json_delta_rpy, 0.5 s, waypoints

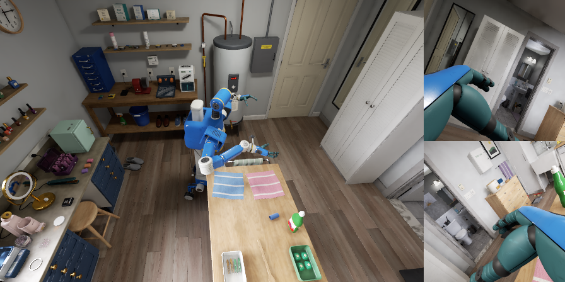R 530 -275 268, 74 63 -23, 64 -77 -5, 89, tips 15 -4 125, 21 98 126, 4 102 125. L 364 419 226, 66 -71 -24, -75 -58 -32, 96, tips 15 12 123, 21 -106 124, 4 -106 125. Base. Camera 266 -1284 1280, -14 70 -70, 98 18 -1

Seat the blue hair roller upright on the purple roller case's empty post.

{"right": {"position": {"x": 15.6, "y": -145.3, "z": -49.7}, "rotation": {"roll": -7.1, "pitch": 4.7, "yaw": -2.8}, "grip": 0.80, "thumb": {"thumb_x": 0.1, "thumb_y": 3.4, "thumb_z": -0.4}, "index": {"index_x": 0.0, "index_y": -4.5, "index_z": -0.6}, "middle": {"middle_x": 0.0, "middle_y": -3.8, "middle_z": 0.0}}, "left": {"position": {"x": 0.0, "y": 0.3, "z": -0.1}, "rotation": {"roll": 0.0, "pitch": -0.1, "yaw": 0.0}}, "base": {"forward": 0.0, "left": 0.3, "turn_left": 0.0}}
